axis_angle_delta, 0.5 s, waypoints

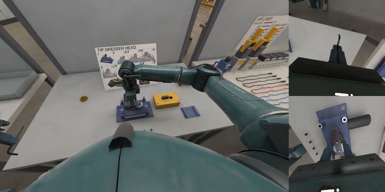R 439 -1 961, 0 1 -100, 100 0 0, 34. L 276 423 1048, 0 0 -100, -1 100 0, 4. Base. Head -10 50. Camera 105 -13 1399, 63 -11 -77, -17 -99 0

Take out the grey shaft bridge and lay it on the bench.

right position: 0.1 0.0 -1.5; rotation: 0.89 -0.43 0.13 0.1
left position: 0.0 0.0 0.0; gripper: 0.0
base: 0.0 0.0 0.0
head: -0.1 -0.1
